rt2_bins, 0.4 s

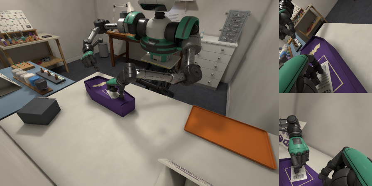R 515 -135 940, 9 68 -73, 75 44 50, 0, tips 10 46 121, 21 48 125, 6 44 68, -10 41 61, -21 40 55. L 537 41 849, 8 -12 -99, 27 96 -10, 29, tips 16 -16 107, 16 -77 107, 6 -44 75, -10 -40 66, -22 -39 60. Base. Camera 917 463 1272, -66 -47 -59, -60 80 3

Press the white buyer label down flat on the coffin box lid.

0 126 108 126 109 80 160 255 128 128 128 128 128 128 128 128 128 128 128 128 128 128 128 128 128 128 128 128 128 178 128 128 128 128 128 128 128 128 128 128 128 128 128 128 128 128 128 128
